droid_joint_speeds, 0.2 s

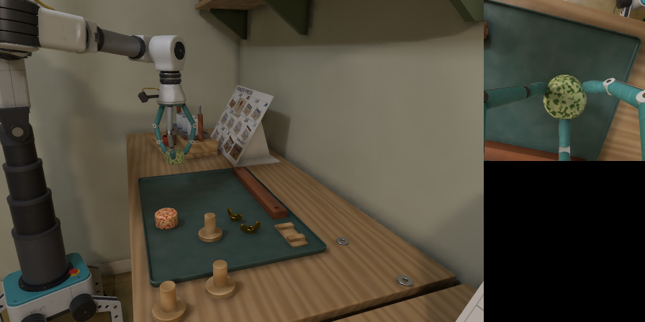R joints 74 100 -81 127 87 -83 -26, 347 -524 133, 0 -1 -100, 60 80 -1, 49, tips 0 -30 199, 28 16 199, -27 16 199. Torso joints 431. Base. Camera -89 -1382 426, 60 74 -32, 78 -63 1

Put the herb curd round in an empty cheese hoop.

[0.00, -0.48, 0.17, 0.14, -0.02, -0.22, 0.68, 0.80, 0.000, 0.000, 0.000, 0.000, 0.000, 0.000, 0.000, 0.000, 0.000, 0.000, 0.000, 0.000, 0.00]
